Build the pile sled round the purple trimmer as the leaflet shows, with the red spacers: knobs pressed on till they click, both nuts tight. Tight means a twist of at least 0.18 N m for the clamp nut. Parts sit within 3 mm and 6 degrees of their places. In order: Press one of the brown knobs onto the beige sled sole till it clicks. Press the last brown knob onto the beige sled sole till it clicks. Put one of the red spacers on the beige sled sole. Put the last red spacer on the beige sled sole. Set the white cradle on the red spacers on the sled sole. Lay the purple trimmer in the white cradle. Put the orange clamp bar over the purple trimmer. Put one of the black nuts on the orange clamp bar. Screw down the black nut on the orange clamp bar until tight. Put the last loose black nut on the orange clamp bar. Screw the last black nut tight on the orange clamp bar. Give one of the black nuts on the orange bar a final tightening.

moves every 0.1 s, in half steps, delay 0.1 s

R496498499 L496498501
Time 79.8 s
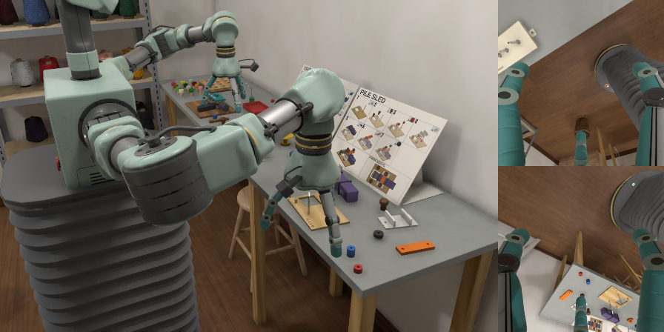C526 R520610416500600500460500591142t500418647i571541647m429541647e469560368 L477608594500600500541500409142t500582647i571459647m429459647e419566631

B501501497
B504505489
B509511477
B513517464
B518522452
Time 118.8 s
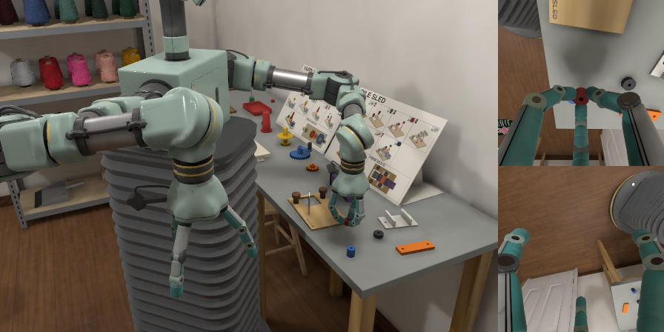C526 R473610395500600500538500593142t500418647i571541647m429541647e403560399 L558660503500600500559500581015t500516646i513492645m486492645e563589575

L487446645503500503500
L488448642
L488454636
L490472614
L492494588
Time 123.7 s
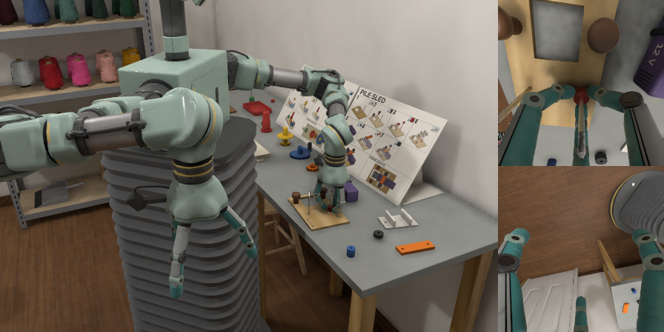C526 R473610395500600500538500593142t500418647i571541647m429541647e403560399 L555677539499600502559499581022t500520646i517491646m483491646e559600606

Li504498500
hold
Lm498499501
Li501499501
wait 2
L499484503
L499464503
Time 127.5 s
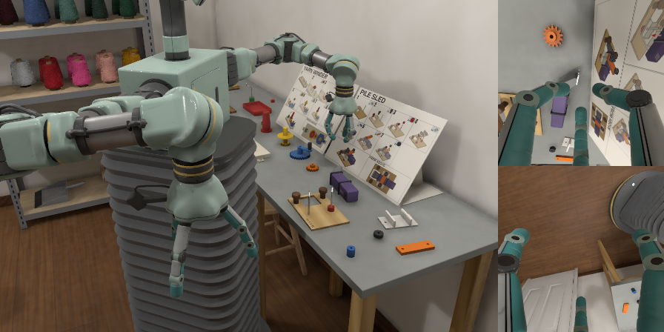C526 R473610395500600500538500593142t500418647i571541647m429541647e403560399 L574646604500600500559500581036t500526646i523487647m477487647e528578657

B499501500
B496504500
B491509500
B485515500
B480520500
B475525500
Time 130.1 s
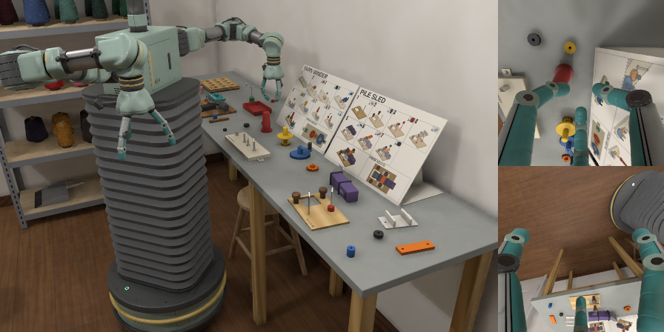C526 R419610523500600500537500593142t500418647i571541647m429541647e348560529 L519646732500600500559500581036t500526646i523487647m477487647e472578787

B462537500
B467533500
B471528500
B476523500
B481519501
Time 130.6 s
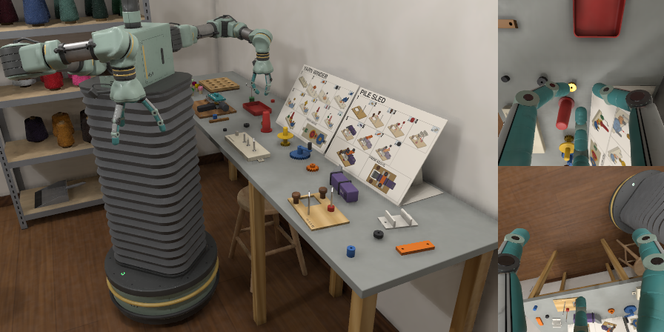C526 R409610545500600500537500593142t500418647i571541647m429541647e339560549 L509646754500600500559500581036t500526646i523487647m477487647e463578808

B486514500
B491509500
hold
hold
hold
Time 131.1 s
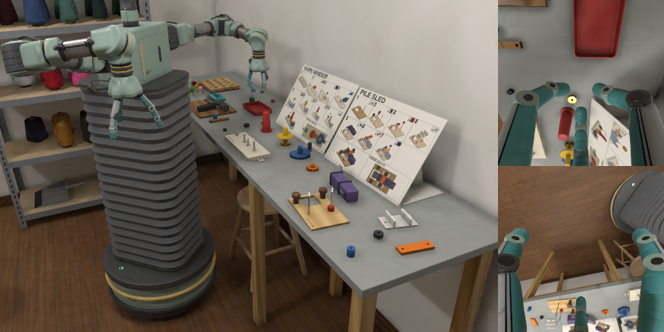C526 R406610552500600500537500593142t500418647i571541647m429541647e337560555 L506646761500600500559500581036t500526646i523487647m477487647e461578813

hold
hold
hold
hold
hold
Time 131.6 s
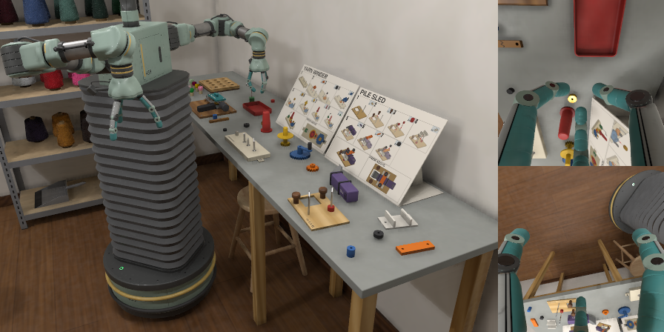C526 R406610551500600500537500593142t500418647i571541647m429541647e337560555 L506645760500600500559500581036t500526646i523487647m477487647e460578813

hold
hold
hold
hold
L499498504
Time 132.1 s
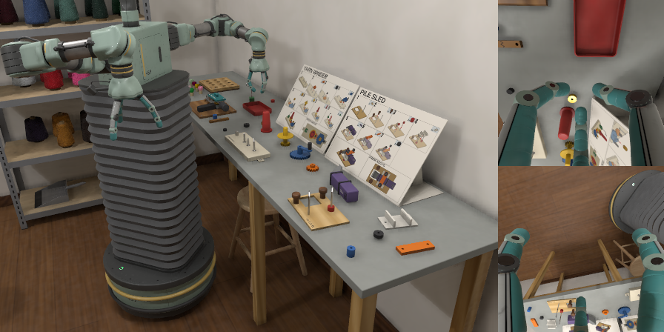C526 R407610551500600500537500593142t500418647i571541647m429541647e337560555 L506646760500600500559500581036t500526646i523487647m477487647e460578813

L503498518500498500500
L509500537500496500500
L519500574500492500500
L528502609500488500500
L537504637500484500500
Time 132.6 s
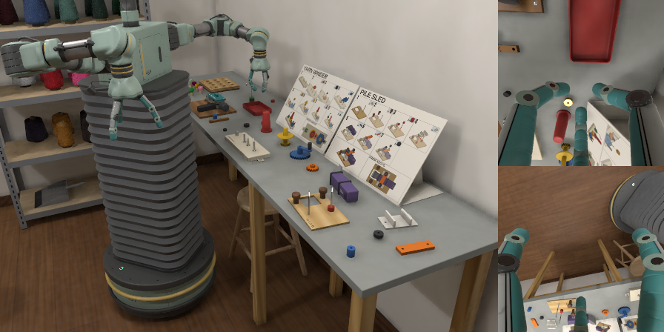C526 R407610551500600500537500593142t500418647i571541647m429541647e337560555 L509646769500600500556500583036t500526646i523487647m477487647e457579816

L540504653500482500500
L541506659500482500500
L542506661499480498500
L543506658501480497500
L542506654501482497500
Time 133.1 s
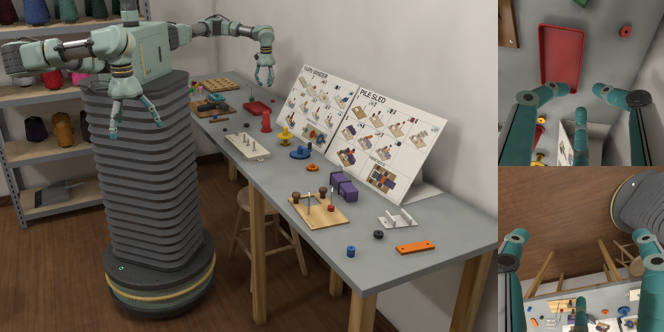C526 R407610551500600500537500593142t500418647i571541647m429541647e337560555 L518647799500600499545501589036t500526646i523487647m477487647e451580820

L538514641502484499500
L533526624502486499500
L523546593502488499500
L516564564
L507580536
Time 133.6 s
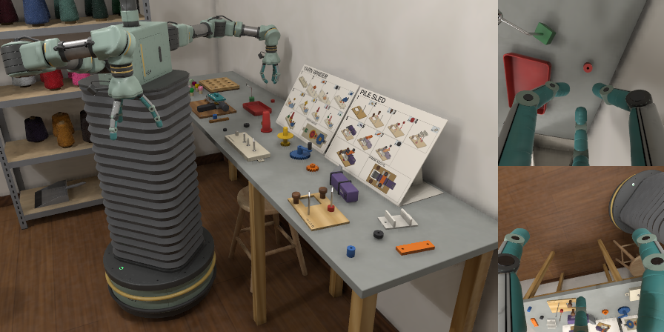C526 R407610551500600500537500593142t500418647i571541647m429541647e337560555 L524654822499600499537501593036t500526646i523487647m477487647e455581817

L503586516e529520480
L499574504
L498554501
L498530501
hold
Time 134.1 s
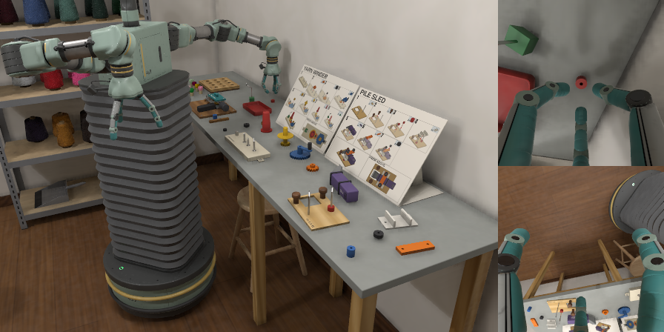C526 R407610551500600500537500593142t500418647i571541647m429541647e337560555 L525668824500600500536500593036t500526646i523487647m477487647e459585814

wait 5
L497496499
hold
hold
L499510498
L501526497
L501544497
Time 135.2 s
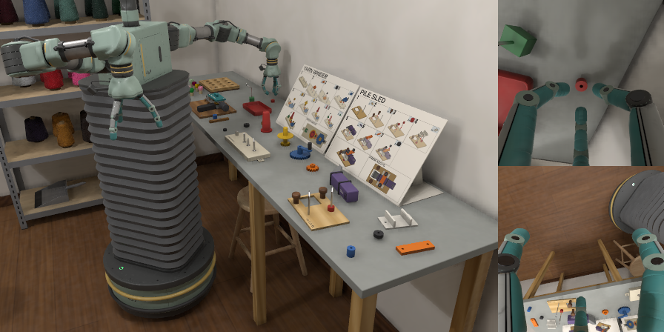C526 R407610551500600500537500593142t500418647i571541647m429541647e337560555 L525669824500600500536500593036t500526646i523487647m477487647e460585813

L501552497
L499546498500498500500
L499534498
hold
L498506501
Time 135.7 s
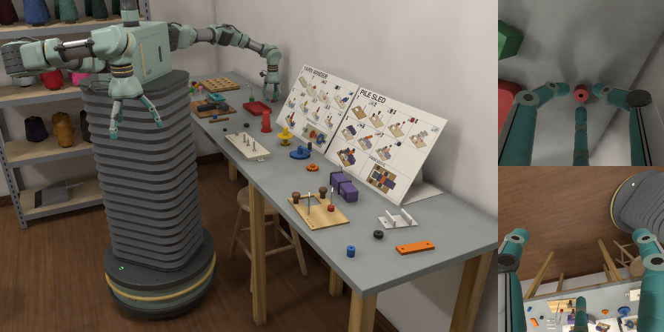C526 R407610551500600500537500593142t500418647i571541647m429541647e337560555 L525678824500600500536500593036t500526646i523487647m477487647e463589811

hold
hold
hold
Lt500492500i492505500m507504500
Lt500489501i490506500m510506500
Lt500494500i495503499m505503499
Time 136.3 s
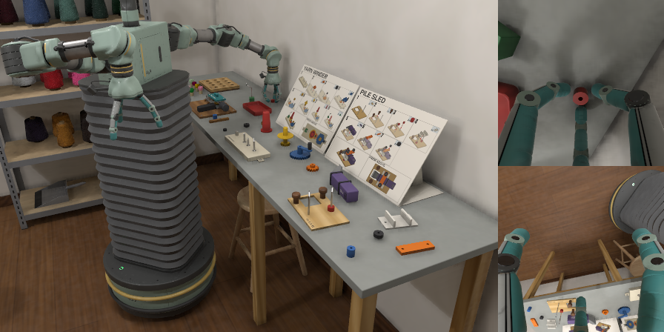C526 R407610551500600500537500593142t500418647i571541647m429541647e337560555 L526679824500600500535500593025t500520647i518490647m482490647e463590810

Lt500495498i492504496m508504497
Lt500489494i484509491m515508492
Lt500483492i478513487m522512488
Lt500484492m521512487
Lm520511488
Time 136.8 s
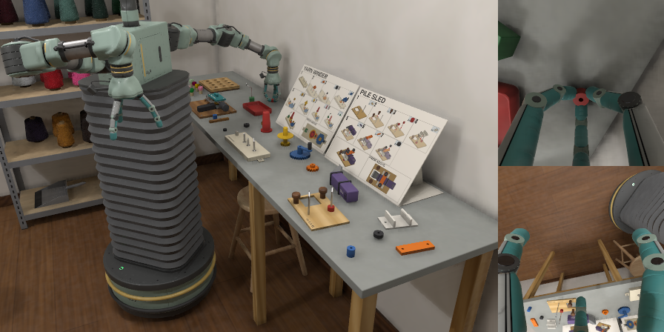C526 R407610551500600500537500593142t500418647i571541647m429541647e337560555 L526679824500600500536500593015t500516645i514493646m487493645e463590810

Li478512487
hold
hold
L494476494500504500500
L490454482500514500500
